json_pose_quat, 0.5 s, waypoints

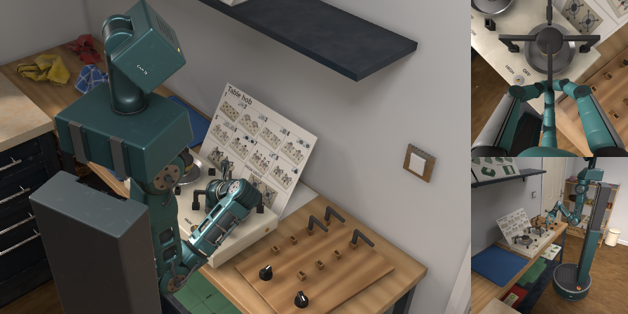R 388 13 166, 42 19 -89, -3 -97 -23, 3, tips 0 -9 153, 10 6 153, -8 4 151. Base. Camera -655 -604 1343, 68 38 -63, 49 -87 0
{"arm": {"position": [0.388, 0.013, 0.166], "rotation": [0.109, -0.971, 0.040, -0.210], "gripper": 0.003, "thumb": [0.000, -0.009, 0.153], "index": [0.010, 0.006, 0.153], "middle": [-0.008, 0.004, 0.151]}, "base": [0.000, 0.000, 0.000]}

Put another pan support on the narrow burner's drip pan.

{"arm": {"position": [0.387, 0.014, 0.163], "rotation": [0.109, -0.970, 0.045, -0.213], "gripper": 0.004, "thumb": [0.002, 0.010, 0.141], "index": [-0.012, -0.014, 0.135], "middle": [0.003, -0.002, 0.144]}}
